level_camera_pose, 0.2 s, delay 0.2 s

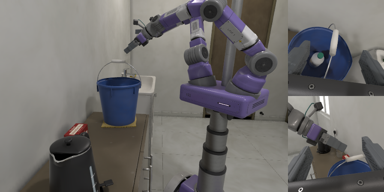R -3 -41 1330, -47 7 -88, -88 -14 45, 94. L -88 49 1177, -75 60 29, 16 -25 95, 94. Camera 528, 0 28 96, 100 -2 0
R499490582453507412412486545094 L478512544425560529516475595094

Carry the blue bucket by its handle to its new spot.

done
